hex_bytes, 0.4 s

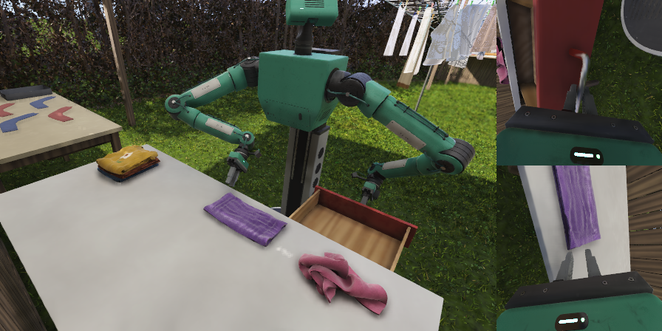R -60 607 920, -32 61 -72, -40 -78 -49, 24. L 542 753 937, -48 64 -59, 41 77 50, 12. Base. Camera 1461, 1 49 87, 100 -3 0

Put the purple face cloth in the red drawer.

800800800800800800C7A8008048027F580780AB158038007FE
